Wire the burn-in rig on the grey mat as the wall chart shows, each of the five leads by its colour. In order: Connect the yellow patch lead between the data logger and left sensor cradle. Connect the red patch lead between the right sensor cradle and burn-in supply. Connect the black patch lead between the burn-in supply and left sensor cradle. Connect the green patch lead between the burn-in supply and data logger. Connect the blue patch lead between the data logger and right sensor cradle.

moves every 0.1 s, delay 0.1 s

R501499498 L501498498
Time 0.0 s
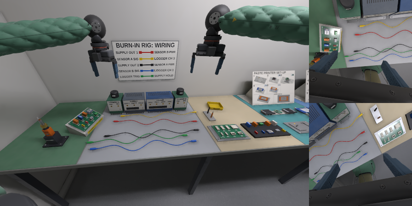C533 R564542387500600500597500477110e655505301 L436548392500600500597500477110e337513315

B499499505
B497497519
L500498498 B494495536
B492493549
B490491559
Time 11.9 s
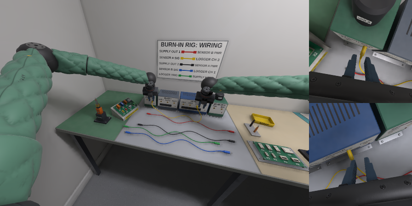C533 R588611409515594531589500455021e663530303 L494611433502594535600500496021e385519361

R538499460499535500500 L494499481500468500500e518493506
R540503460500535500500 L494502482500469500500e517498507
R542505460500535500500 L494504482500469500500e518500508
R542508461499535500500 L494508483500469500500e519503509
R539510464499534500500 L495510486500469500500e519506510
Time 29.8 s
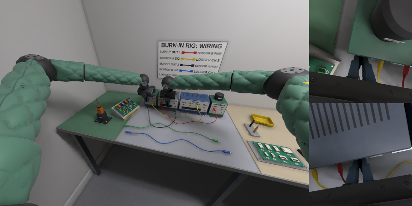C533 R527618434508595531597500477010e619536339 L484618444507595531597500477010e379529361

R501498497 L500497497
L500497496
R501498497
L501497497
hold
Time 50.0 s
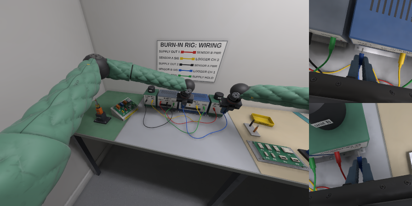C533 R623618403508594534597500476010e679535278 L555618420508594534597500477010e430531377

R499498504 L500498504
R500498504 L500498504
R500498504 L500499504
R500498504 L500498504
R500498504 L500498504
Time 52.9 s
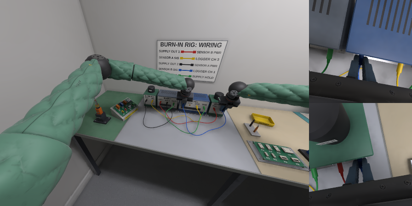C533 R624618408508594533597500476010e677534281 L556618425508594533597500476010e432531377

L498497499
R499497499
R500498500 L499498500
R499497500 L499498500
R498495498 L499495498
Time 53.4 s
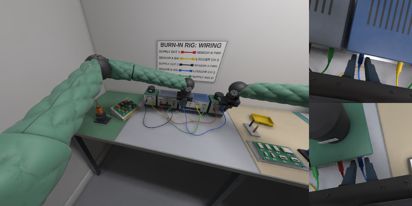C533 R624617409508594533597500476021e677534281 L556617425508594533597500476021e432531378

R497489493 L498489493
R496483487500500500539 L496483488500500500539
R495475481 L494475481
R494470477 L494470476e495486496
R493468474e504490487 L493469474e495485496
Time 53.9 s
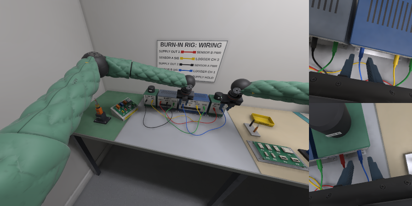C533 R622609402508594533597500476057e680531274 L554609419508594533597500476053e428525375

R493470474 L492471474e494487496
R492475477 L493475476
R494482481 L494482481
R496488488 L496488488
R497492492 L498492492
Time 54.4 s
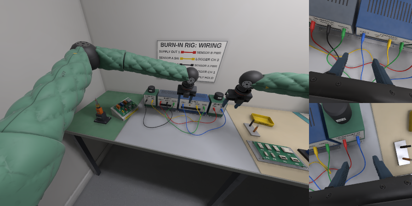C533 R620597391508594534597500476060e683527267 L551597408508594533597500476060e424518374

hold
L498498498
R499498499 L498498499
hold
hold
hold
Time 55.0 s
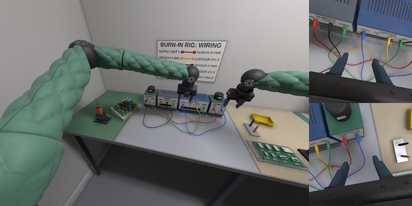C533 R619595389508594533597500476060e683527266 L551595406508594533597500476060e423517373

L499498499
hold
L499498498
hold
L499498499
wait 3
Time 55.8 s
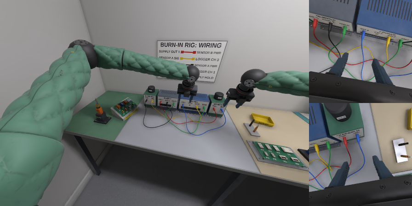C533 R619595389508594533597500476060e683527266 L551595405508594533597500476060e423517373

hold
hold
hold
hold
hold
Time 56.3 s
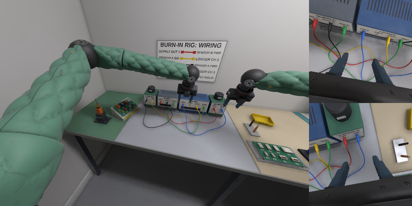C533 R619595389508594533597500476060e683527266 L551595405508594533597500476060e423517373

done
